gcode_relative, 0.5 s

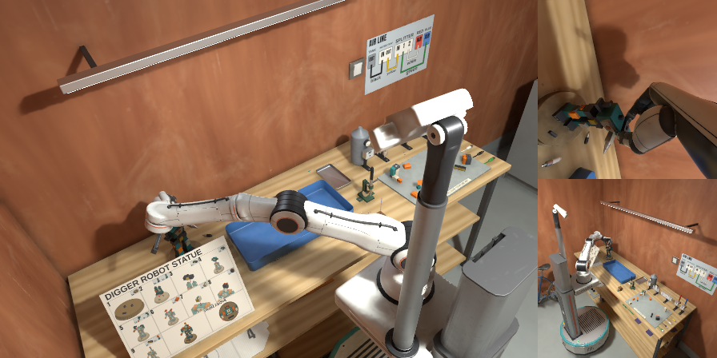R 771 435 198, 22 -58 -79, 94 34 1, 7, tips 21 46 176, 22 86 178, 9 64 89, -14 61 80, -31 60 72. Base. Camera -339 650 1251, 66 -37 -65, -58 -81 -12

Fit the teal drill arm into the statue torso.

G91 G1 X-0.5 Y-0.7 Z-11.4 A0.0 B0.0 C0.0 S0.0
